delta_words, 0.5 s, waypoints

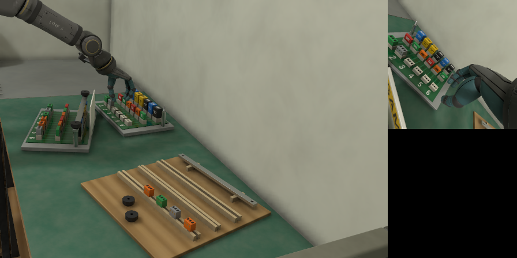R -187 467 1286, 4 100 3, 82 -5 57, 29, tips 12 18 104, 20 60 105, 5 60 105. Base. Camera 590, 4 39 92, 99 -11 0

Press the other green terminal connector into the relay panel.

R right 70 down 19 near 201 ccw 3 open 1t500500500i501500500m500500500
